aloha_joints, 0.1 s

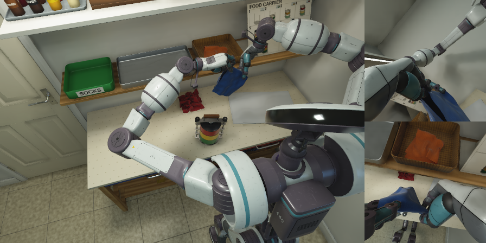R joints 124 47 -98 103 109 -85 76, 616 -122 1244, -57 34 -75, 74 -17 -64, 13, tips 22 38 153, 30 72 155, 6 72 155. L joints 84 47 -59 110 137 -38 -67, 616 -37 1316, 18 -75 -63, 20 66 -73, 0, tips 15 -50 153, 33 -56 153, 5 -67 157. Torso joints 531. Base. Camera -142 396 2036, 57 -13 -81, -25 -97 -2
[1.470, 0.820, -1.021, 1.920, 2.400, -0.670, -1.167, 0.00, 0.015, -0.050, 0.153, 0.033, -0.056, 0.153, 0.005, -0.067, 0.157, 2.162, 0.825, -1.711, 1.797, 1.910, -1.485, 1.318, 0.11, 0.022, 0.038, 0.153, 0.030, 0.072, 0.155, 0.006, 0.072, 0.155, 0.531, 0.000, 0.000, 0.000]

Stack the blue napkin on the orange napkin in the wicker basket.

[1.470, 0.820, -1.021, 1.920, 2.400, -0.670, -1.168, 0.00, 0.024, -0.078, 0.142, 0.029, -0.044, 0.147, 0.007, -0.053, 0.150, 2.162, 0.825, -1.711, 1.797, 1.910, -1.485, 1.317, 0.04, 0.022, 0.043, 0.153, 0.030, 0.067, 0.155, 0.006, 0.067, 0.155, 0.531, 0.000, 0.000, 0.000]
